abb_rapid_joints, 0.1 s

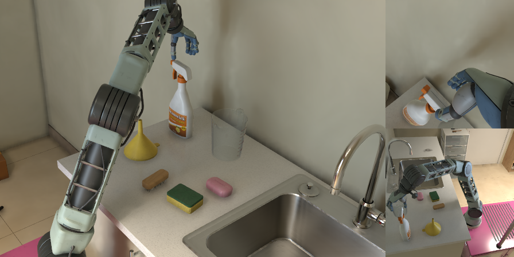R joints 21 19 66 65 -37 74 31, 853 154 307, 0 0 -100, 99 11 0, 56, tips 12 5 105, 17 73 105, 4 74 105, -10 74 102, -23 76 91. Camera -154 -1073 989, 56 64 -52, 77 -64 4
MoveAbsJ [21.5,19.5,65.6,65.0,-37.2,73.8,31.3], vmax, fine, tool0;
g_MoveTo 55.6;
Set_thumb [12.3,5.3,104.7];
Set_index [17.4,73.4,105.3];
Set_middle [3.7,73.8,105.2];
Set_ring [-10.2,74.0,102.0];
Set_little [-22.9,75.7,91.5];

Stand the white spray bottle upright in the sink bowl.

MoveAbsJ [23.3,17.9,64.7,69.3,-36.7,71.2,34.5], vmax, fine, tool0;
g_MoveTo 55.7;
Set_thumb [12.6,5.4,104.6];
Set_index [17.4,73.6,105.3];
Set_middle [3.7,74.0,105.2];
Set_ring [-10.2,73.8,102.0];
Set_little [-22.9,76.2,91.3];
